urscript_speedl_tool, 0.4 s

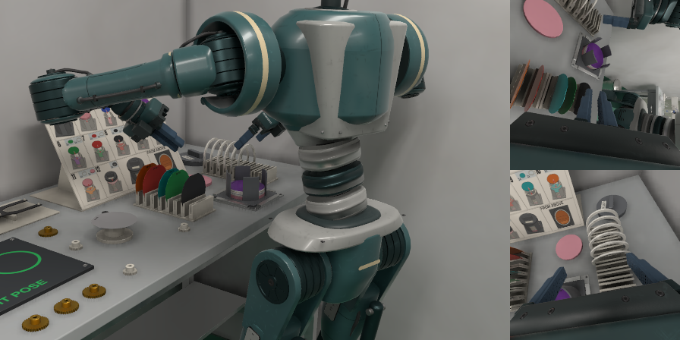R 2 406 1642, -60 72 35, 51 0 86, 110. L -179 362 1403, 73 64 25, 68 -61 -41, 12. Base. Camera 533, 1 29 96, 100 -4 0

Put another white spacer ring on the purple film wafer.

speedl(in_tool([0.001, 0.076, 0.055, 0.00, 0.70, 0.01]), a=5) # right
rq_move(0) # right
speedl(in_tool([-0.070, -0.018, -0.015, 0.57, 0.00, 0.41]), a=5) # left
rq_move(227) # left
set_base([0.000, 0.000, 0.000])
